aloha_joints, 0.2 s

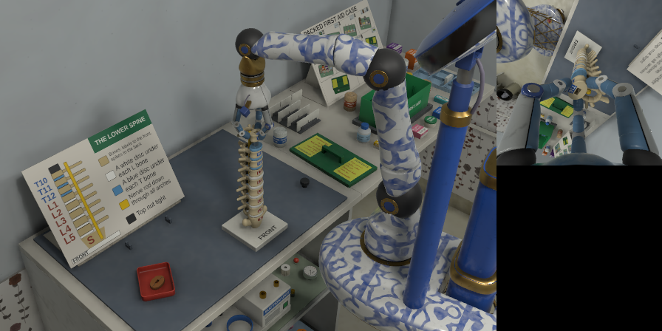R joints 5 8 13 89 -1 86 19, 453 45 1157, -5 1 -100, 98 -20 -5, 28, tips 0 -21 146, 19 9 146, -21 10 146. Torso joints 521. Base. Camera -268 1214 2102, 43 -67 -61, -85 -53 -1
[0.094, 0.142, 0.229, 1.549, -0.019, 1.503, 0.333, 0.19, 0.000, -0.021, 0.146, 0.019, 0.009, 0.146, -0.021, 0.010, 0.146, 0.521, 0.000, 0.000, 0.000]

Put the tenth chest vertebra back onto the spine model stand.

[0.092, 0.117, 0.230, 1.584, -0.025, 1.465, 0.336, 0.09, 0.000, -0.014, 0.143, 0.009, 0.003, 0.141, -0.011, 0.004, 0.142, 0.521, 0.000, 0.000, 0.000]
